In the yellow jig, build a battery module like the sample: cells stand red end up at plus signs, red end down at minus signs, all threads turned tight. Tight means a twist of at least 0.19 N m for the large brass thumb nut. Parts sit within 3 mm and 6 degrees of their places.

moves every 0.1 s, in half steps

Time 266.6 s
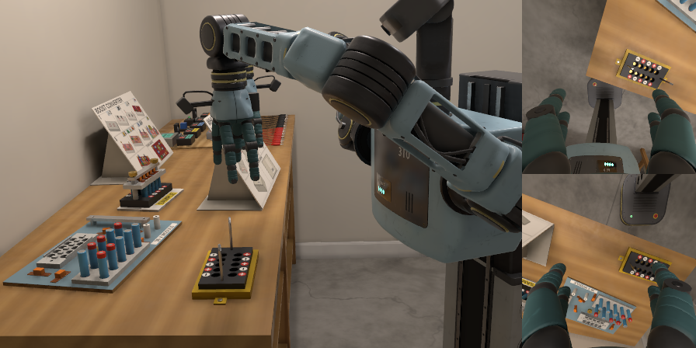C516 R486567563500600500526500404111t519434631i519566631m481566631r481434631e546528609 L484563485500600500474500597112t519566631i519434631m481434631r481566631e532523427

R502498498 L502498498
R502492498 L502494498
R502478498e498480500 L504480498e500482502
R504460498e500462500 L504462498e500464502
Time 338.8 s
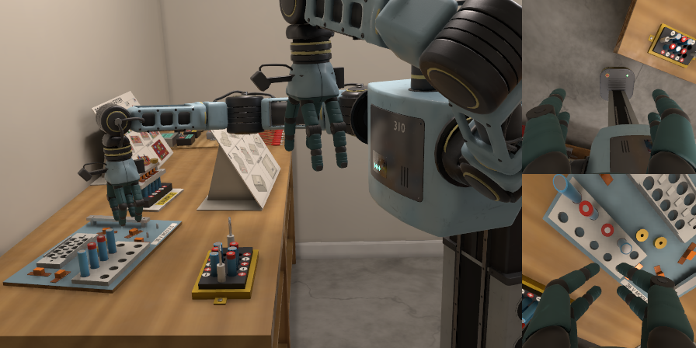C516 R416606548502600499451502587023t519480631i519519631m481519631r481481631e488556576 L516551457500600500475500597112t519566631i519434631m481434631r481566631e554513392

R445522524
hold
R491504505
hold
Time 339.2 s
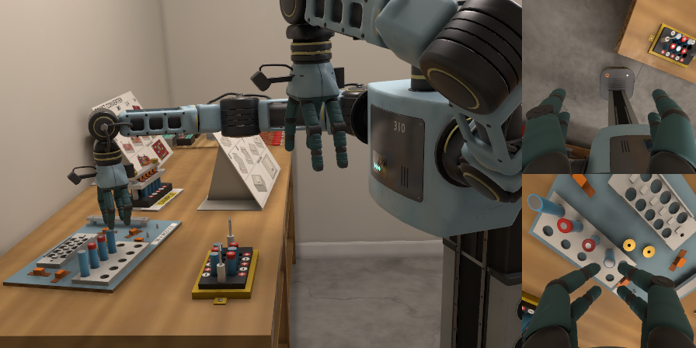C516 R410609550501600500453501588023t519480631i519519631m481519631r481481631e485556567 L517551456500600500475500597112t519566631i519434631m481434631r481566631e554513392

hold
hold
hold
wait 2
R506498499
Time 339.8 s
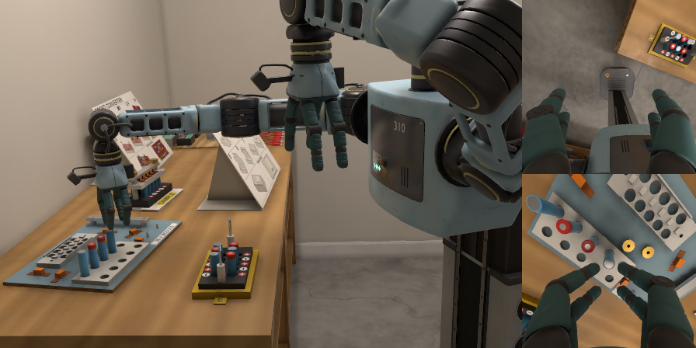C516 R410609550500600500453500588023t519480631i519519631m481519631r481481631e485556566 L517551456500600500475500597112t519566631i519434631m481434631r481566631e554513392

hold
hold
hold
hold
R504520500t500498500i500502500m500502500r500497500
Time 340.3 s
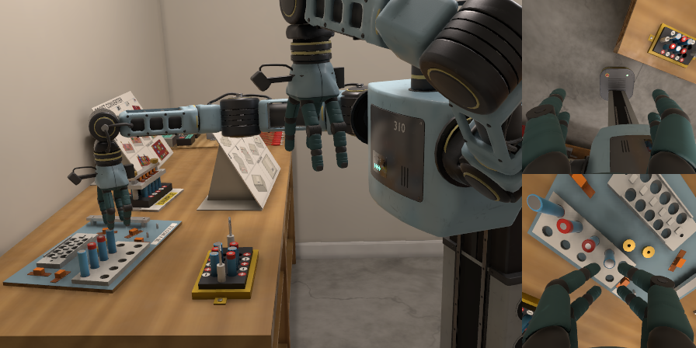C516 R410609550500600500453500588023t519480631i519519631m481519631r481481631e485556567 L517551456500600500475500597112t519566631i519434631m481434631r481566631e554513392

R504538500
R504538500m500502500r500498500
hold
hold
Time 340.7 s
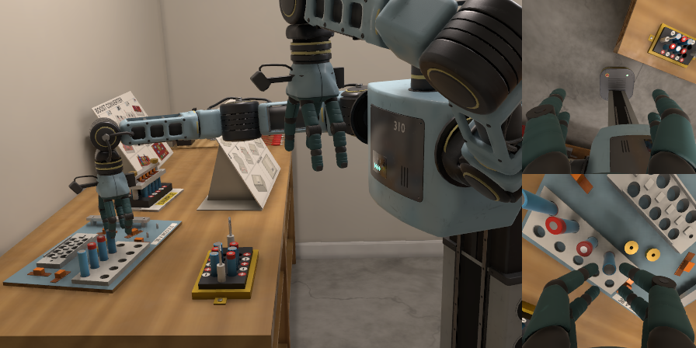C516 R410614550500600500453500588027t519478631i519521631m481521631r481479631e486558567 L516551456500600500475500597112t519566631i519434631m481434631r481566631e554513392

hold
hold
R504500500t500506500i500495500m500495500r500505500
R504500500500502500500
Rt500506500m500495500r500505500
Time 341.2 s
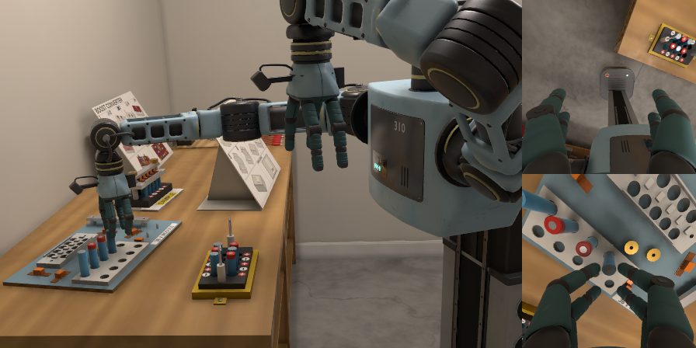C516 R410615550500600500453500588019t519482631i519518631m481518631r481482631e486559567 L517551456500600500475500597112t519566631i519434631m481434631r481566631e554513392

Rt500504500i500495500m500495500r500505500
Rt500503499i500497499m500497499r500503499
Rt500506497i500491497m500492497r500508497
Rt500510495i500485493m500487494r500513494
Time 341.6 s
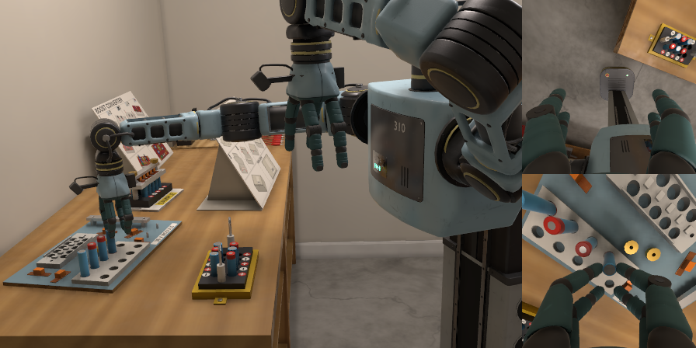C516 R410615550500600500454500589015t519485631i519516631m481513630r481487630e486559567 L517551456500600500475500597112t519566631i519434631m481434631r481566631e554513392

Ri500484493m500487494r500513494
R504492498t500510496i500483493m500491496
R504484498t500510497i500484494m500494498r500506498
R504470498
